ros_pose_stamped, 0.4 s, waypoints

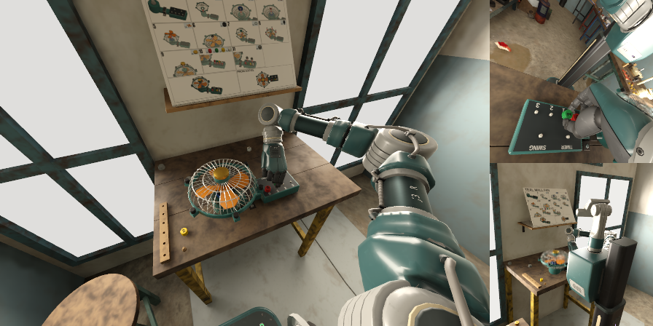R 396 -266 68, 0 0 -100, -95 32 0, 6, tips 15 33 124, 15 62 125, 7 45 63, -10 43 56, -22 41 51. Base. Head -21 43. Camera 70 -34 493, 71 -26 -66, -36 -93 -2
pose: {position: {x: 0.3958, y: -0.2657, z: 0.0678}, orientation: {x: 0.583, y: -0.813, z: 0.000, w: 0.001}}
gripper: {position: 0.0062}
thumb: {thumb_x: 0.0155, thumb_y: 0.0326, thumb_z: 0.1241}
index: {index_x: 0.0152, index_y: 0.0625, index_z: 0.1254}
middle: {middle_x: 0.0069, middle_y: 0.0451, middle_z: 0.0630}
ring: {ring_x: -0.0098, ring_y: 0.0434, ring_z: 0.0558}
little: {little_x: -0.0220, little_y: 0.0415, little_z: 0.0512}
base: {forward: 0.0000, left: 0.0000, turn_left: 0.000}
head: {pan: -0.364, tilt: 0.759}

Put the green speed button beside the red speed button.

pose: {position: {x: 0.3954, y: -0.2635, z: 0.0635}, orientation: {x: 0.583, y: -0.813, z: -0.001, w: 0.001}}
gripper: {position: 0.0000}
thumb: {thumb_x: 0.0165, thumb_y: 0.0405, thumb_z: 0.1222}
index: {index_x: 0.0163, index_y: 0.0552, index_z: 0.1233}
middle: {middle_x: 0.0069, middle_y: 0.0452, middle_z: 0.0632}
ring: {ring_x: -0.0098, ring_y: 0.0424, ring_z: 0.0568}
little: {little_x: -0.0217, little_y: 0.0415, little_z: 0.0512}
